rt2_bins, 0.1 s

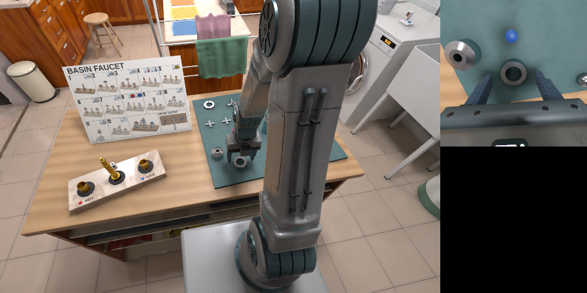R 388 -16 50, 0 0 -100, -5 -100 0, 74. Base. Camera -5 136 683, 58 -11 -80, -19 -98 0

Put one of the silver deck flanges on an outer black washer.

0 128 128 123 128 128 128 82 128 128 128
